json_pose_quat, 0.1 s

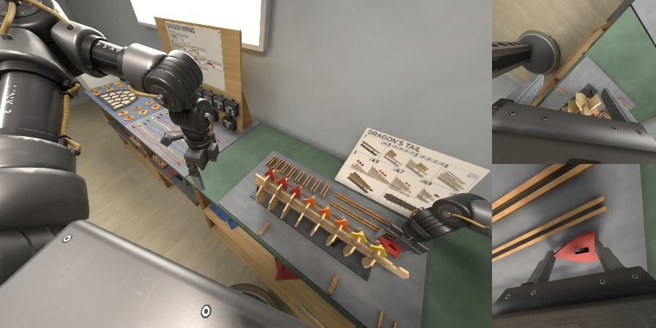R 508 -431 43, 0 1 -100, -52 -85 0, 75. L 401 260 323, 0 0 -100, 99 16 0, 110. Base. Camera 125 27 729, 63 23 -74, 34 -94 0
{"right": {"position": [0.508, -0.431, 0.043], "rotation": [0.003, -0.963, 0.270, 0.001], "gripper": 0.075}, "left": {"position": [0.401, 0.260, 0.323], "rotation": [0.000, 0.648, 0.762, -0.001], "gripper": 0.110}, "base": [0.000, 0.000, 0.000]}

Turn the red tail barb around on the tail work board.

{"right": {"position": [0.505, -0.436, 0.053], "rotation": [0.003, -0.892, 0.452, 0.001], "gripper": 0.065}}
